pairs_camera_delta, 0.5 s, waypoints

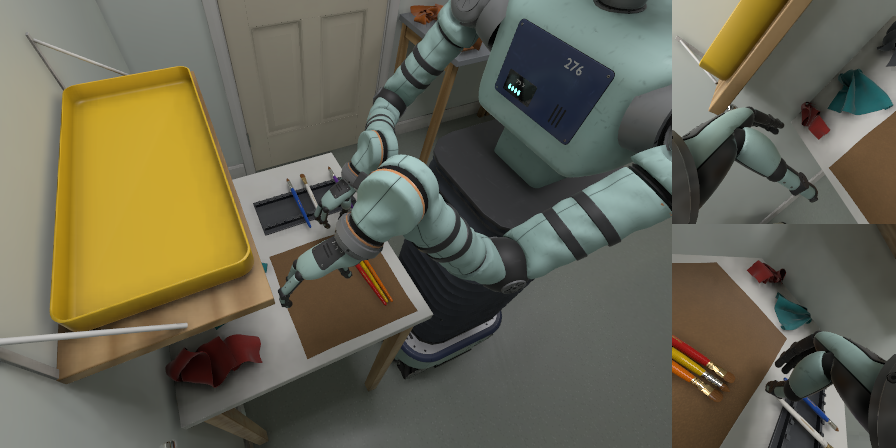R -5 -7 792, -3 59 80, -91 31 -26, 22, tips 13 22 105, 18 56 106, 4 57 106. L -28 92 509, -3 59 80, 92 -31 26, 81, tips 13 10 103, 18 -89 104, 3 -90 105. Base. Camera 709, 3 -59 -80

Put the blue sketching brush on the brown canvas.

R: position x=-97 y=-75 z=+76 rotation rx=+0.2 ry=+0.0 rz=+0.0 grip=+1 thumb thumb_x=+0 thumb_y=+0 thumb_z=+0 index index_x=+0 index_y=+0 index_z=+0 middle middle_x=+0 middle_y=+0 middle_z=+0 | L: position x=+0 y=-1 z=+0 rotation rx=+0.0 ry=+0.0 rz=+0.0 | base forward=+0 left=+0 turn_left=+0.0
